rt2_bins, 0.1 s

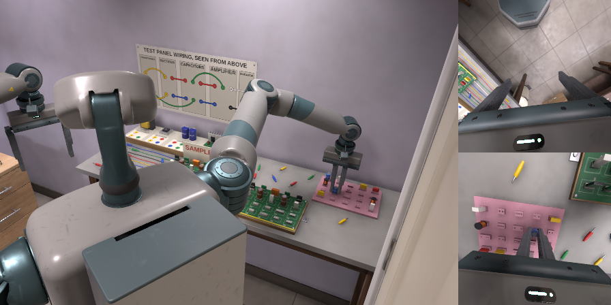R 167 -841 34, 0 0 -100, 90 44 0, 16. L 623 28 254, 0 0 -100, 0 100 0, 128. Base. Camera -440 150 837, 68 -53 -51, -61 -80 2

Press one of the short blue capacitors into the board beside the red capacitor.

0 128 128 128 128 128 128 255 128 128 128 128 128 128 0 128 128 128
